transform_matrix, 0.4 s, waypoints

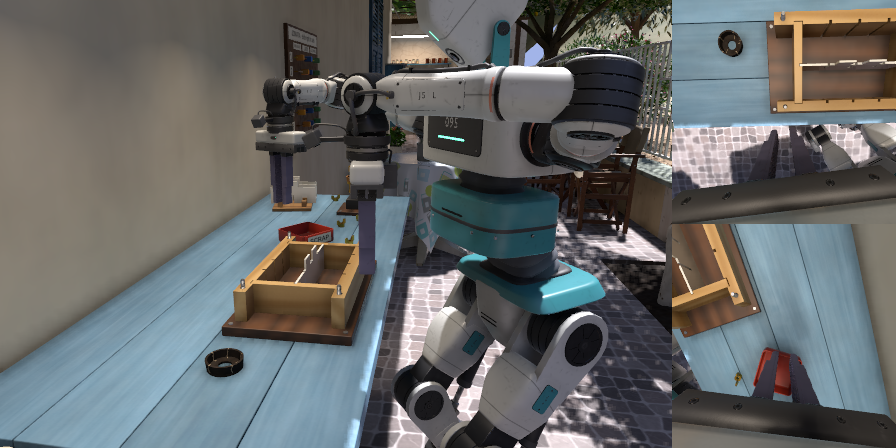R 443 -291 131, 1 1 -100, 54 -84 0, 21. L 431 223 130, 0 0 -100, -39 -92 0, 21. Base. Camera 727 921 403, -32 -91 -26, -94 33 -1
right matrix: 0.840 0.543 0.009 0.443 0.542 -0.840 0.010 -0.291 0.013 -0.003 -1.000 0.131; gripper: 0.021
left matrix: 0.919 -0.395 -0.002 0.431 -0.395 -0.919 0.002 0.223 -0.003 -0.001 -1.000 0.130; gripper: 0.021
base: 0.000 0.000 0.000

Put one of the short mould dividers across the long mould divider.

right matrix: 0.928 0.373 -0.001 0.428 0.373 -0.928 0.003 -0.429 0.000 -0.003 -1.000 0.131
left matrix: 0.919 -0.395 -0.001 0.431 -0.395 -0.919 0.003 0.223 -0.002 -0.003 -1.000 0.131
